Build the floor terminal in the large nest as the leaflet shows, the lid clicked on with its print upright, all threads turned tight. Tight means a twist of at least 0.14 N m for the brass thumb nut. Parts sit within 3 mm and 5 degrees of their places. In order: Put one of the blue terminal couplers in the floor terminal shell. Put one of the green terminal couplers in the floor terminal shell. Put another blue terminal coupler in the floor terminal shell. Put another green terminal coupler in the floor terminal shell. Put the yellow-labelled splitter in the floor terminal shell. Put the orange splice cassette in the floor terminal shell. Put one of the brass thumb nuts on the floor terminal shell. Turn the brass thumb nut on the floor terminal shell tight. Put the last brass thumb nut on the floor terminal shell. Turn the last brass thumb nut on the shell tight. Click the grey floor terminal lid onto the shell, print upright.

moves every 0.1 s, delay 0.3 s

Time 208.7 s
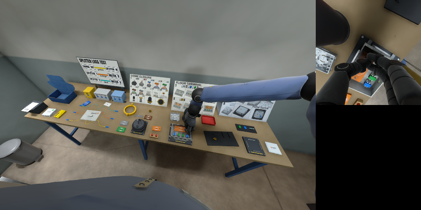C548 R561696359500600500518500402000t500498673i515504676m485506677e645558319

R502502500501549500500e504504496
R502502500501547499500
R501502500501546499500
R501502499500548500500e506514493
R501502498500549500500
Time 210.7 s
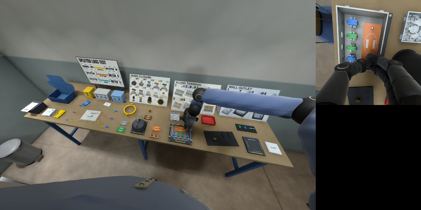C548 R561697358500600501520499598000t500498673i515504676m485507678e651583309

R497501498t500519488i500484492m500480490e500500500
R497495497t500510494i500491496m500487494e501486503
R497490497500496500500t500494500i500504500m500500498e500476506
R498490498500479500500t500484503i500511502m500509501e500478505
R500495499499462500500m500510501e500486503
R501499499499454500500t500490503e501491501
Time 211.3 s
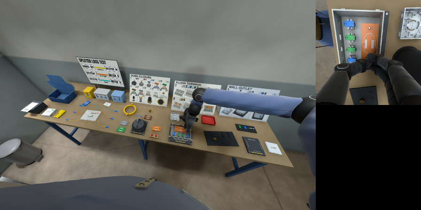C548 R561697357500600500524500597000t500498673i515505676m485506677e651581310

R501499500500453500500
R500498500500452500500t500499501e500488502
R500499500499452500500
R500498501499452500500
R499499501500452500500e498490503
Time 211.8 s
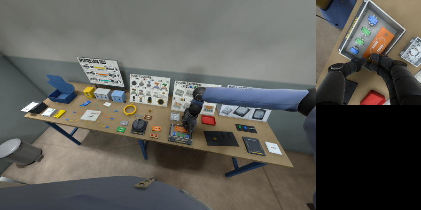C548 R561694357500600501460500592010t500483676i515515678m485515678e651572312

R499499501500453500500
R499499500500453500500e497487504
R499498500500452500500
R499499500500457500500
R499504500500474500500
